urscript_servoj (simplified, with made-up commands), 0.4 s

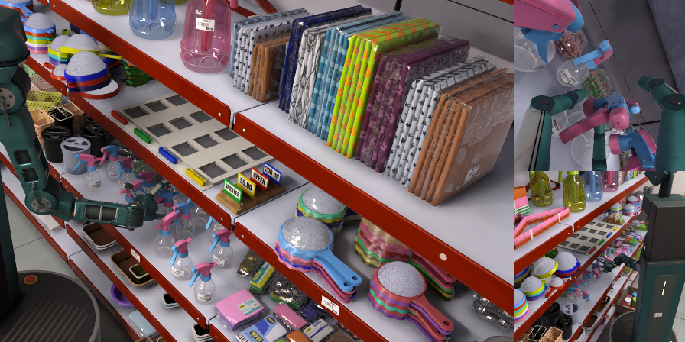R joints -24 4 76 61 -80 -20, 390 349 108, 37 90 -24, 85 -22 48, 79, tips 0 -33 153, 63 37 152, -32 18 153. Torso joints 527. Base. Camera 940 -1126 1315, -14 82 -56, 96 25 12
servoj([-0.4161, 0.0719, 1.3252, 1.0720, -1.3913, -0.3527])
rq_move(119)
set_thumb([0.000, -0.033, 0.153])
set_index([0.063, 0.037, 0.152])
set_middle([-0.032, 0.018, 0.153])
set_torso([0.527])
set_base([0.000, 0.000, 0.0000])

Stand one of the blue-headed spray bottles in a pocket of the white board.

rq_move(136)
set_thumb([0.000, -0.025, 0.153])
set_index([0.064, 0.036, 0.152])
set_middle([-0.025, 0.014, 0.154])
set_base([0.000, 0.000, -0.0004])
